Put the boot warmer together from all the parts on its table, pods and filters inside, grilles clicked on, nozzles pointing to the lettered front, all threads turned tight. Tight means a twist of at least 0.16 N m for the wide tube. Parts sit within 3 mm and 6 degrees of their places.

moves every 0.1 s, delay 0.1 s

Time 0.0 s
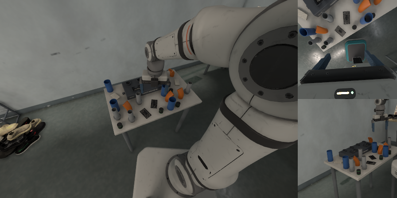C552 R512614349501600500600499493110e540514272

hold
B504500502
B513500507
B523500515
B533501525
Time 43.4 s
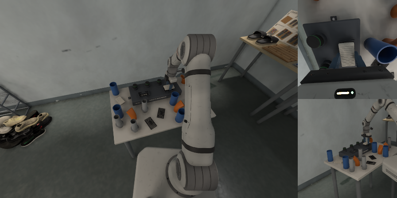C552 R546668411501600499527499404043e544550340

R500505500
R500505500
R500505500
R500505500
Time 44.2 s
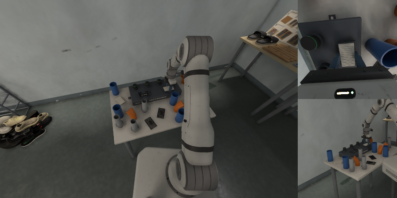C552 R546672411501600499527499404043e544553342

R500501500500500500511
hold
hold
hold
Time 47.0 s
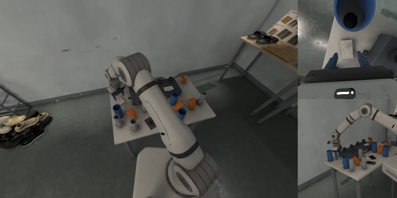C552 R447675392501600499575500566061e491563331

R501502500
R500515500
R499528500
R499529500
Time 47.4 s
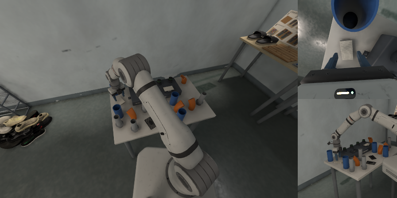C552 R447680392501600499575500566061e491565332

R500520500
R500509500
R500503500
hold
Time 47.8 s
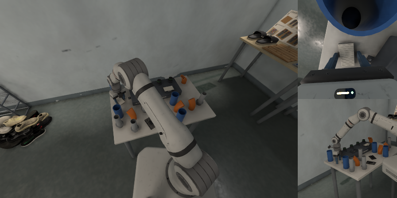C552 R447687392501600499575500566061e489570334

R501500499500500500472
R500500500
hold
hold
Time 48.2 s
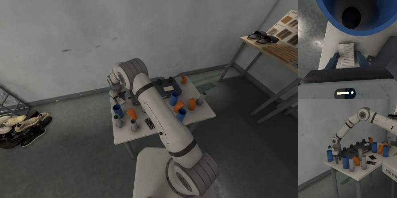C552 R447687392501600499575500566054e489570334

hold
hold
R500498499
R500493500
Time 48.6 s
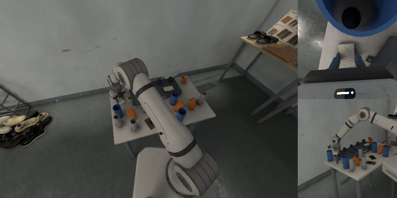C552 R447687392501600499575500566043e489570334

R500486500
R500479500
R500474500
R500474500
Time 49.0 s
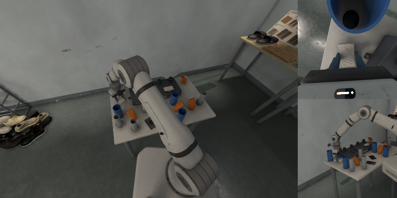C552 R447680392501600499575500566043e490567333

R500479500
R500488500
R500495500
hold
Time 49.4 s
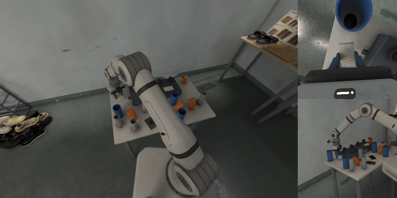C552 R447673392501600499575500566043e492562331

hold
R511488501500490500500
R523477503500479500500
R540474505500472501500
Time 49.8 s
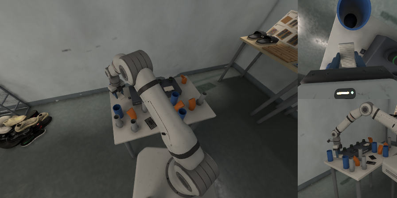C552 R450670392501600499568500574043e493560330

R551481506500468500500
R558487507500466500500
R560491507501465500500
R560496507501465499500
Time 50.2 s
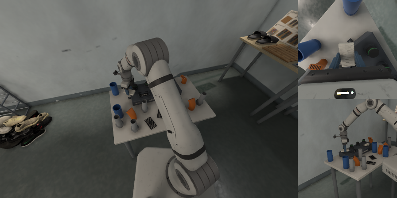C552 R472662394500600499527501596043e505550329

R557501507500466499500
R545510506500470499500
R530516503500477500500
R514513501500487500500
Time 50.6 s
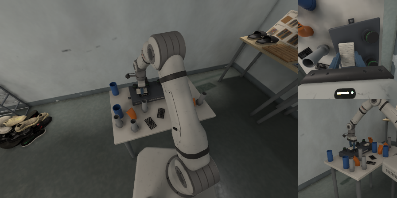C552 R493664397500600499480501598043e516546331

hold
hold
R500499500
R500500500
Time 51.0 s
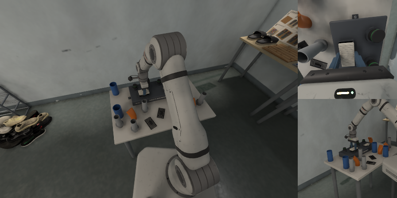C552 R495667397500600499473501596043e518547332

R500502500
R500504500
R500505500
R500505500500499500500
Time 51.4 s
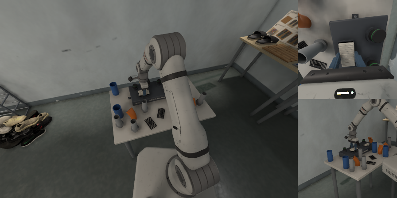C552 R496668397500600499473501596043e518547333

R500505499
R500505499
R500505500
R500506500
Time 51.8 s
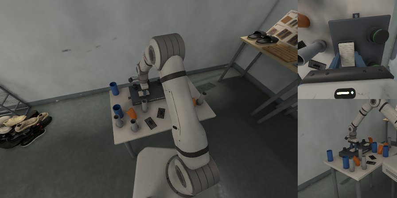C552 R496670397500600499473501596043e518548334

R500507500
R500500501500500500500
R500499501499500500500
hold
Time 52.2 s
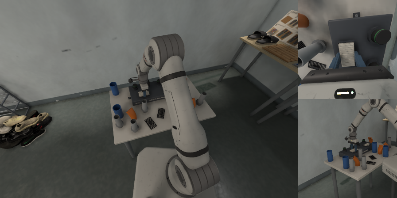C552 R496670397501600499473501596043e517549334

hold
hold
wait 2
R499498500500500501500
R499497500
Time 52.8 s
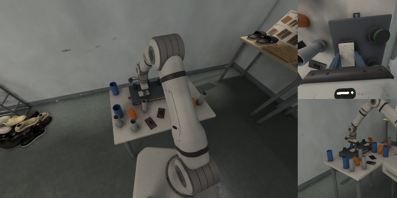C552 R496670397501600499473501596043e517549334

hold
R500502500
R500505500
R500506500
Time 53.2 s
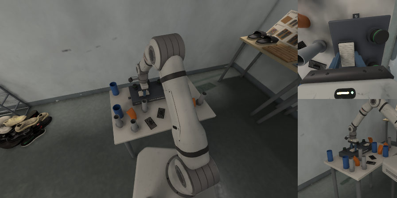C552 R495670397500600499473501596043e518548334

R500507500
R500509500
R500500501
R500498501500500500500
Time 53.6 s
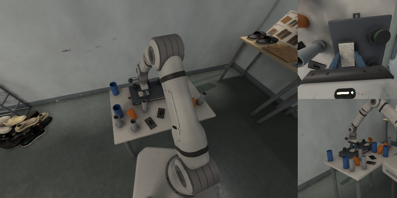C552 R495671397500600499473501596043e517549334

hold
hold
hold
R500499501
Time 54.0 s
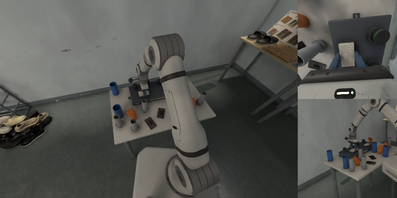C552 R495670397500600499473501596043e517548334

R500498501
R500497501
R500495501500500500500
R500495501
R500496499
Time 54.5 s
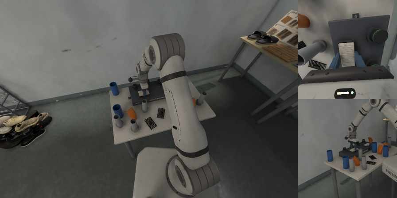C552 R495669397500600499473501596043e518548333

R500496499
R500496500
hold
hold
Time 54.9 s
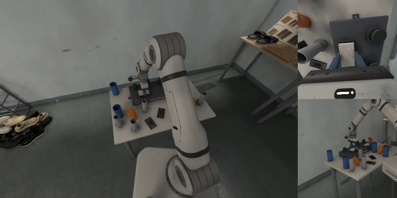C552 R495668397500600499473501596043e518547333

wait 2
R501502500
R501503500
R500503499
R500503499
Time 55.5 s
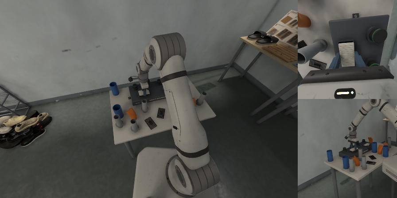C552 R496668397500600499473501596043e518548333

R500504500
R500505500
R500505500
R500506499
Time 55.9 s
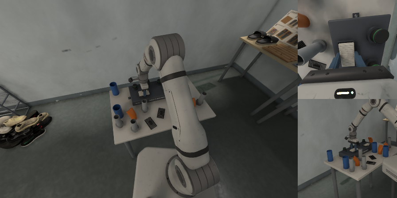C552 R496670397501600499473501596043e518548334

R500508500499500501500
R500510500
R500506500
R500502500
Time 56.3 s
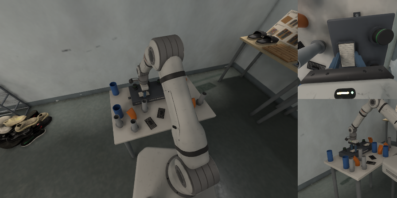C552 R496673397500600498473501596043e517550335

hold
R500500500500500500511
hold
hold
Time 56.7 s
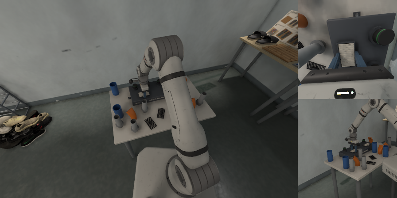C552 R496673397500600499473501596050e517550335

R500500500
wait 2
R500481499500505500500
R501462496500511500500
R503449486500518500500
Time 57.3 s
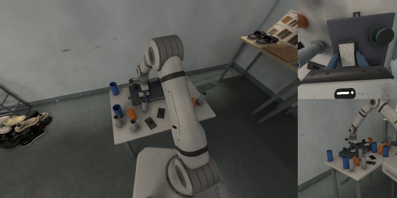C552 R496671396500600498476501597054e518549334

R506450473500524499478
R510462458500528499500
R513478445499529499500
R514494440499528500500
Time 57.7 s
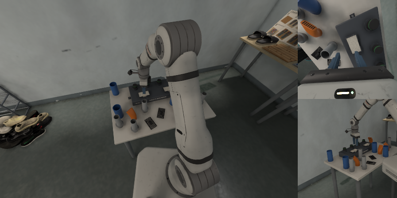C552 R498651386500600500508500600042e522534319

R514506439500528500500
R514516439500528499500
R513523442499528499500
R512534450499528500500
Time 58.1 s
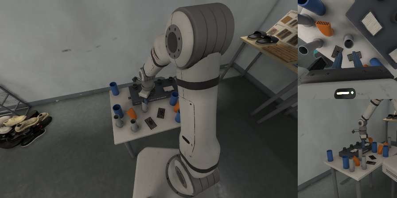C552 R504653360501600500548500588032e526524304

R510543460499527500500
R506544474499523500500
R503538487500518500500
R501522496500511500500
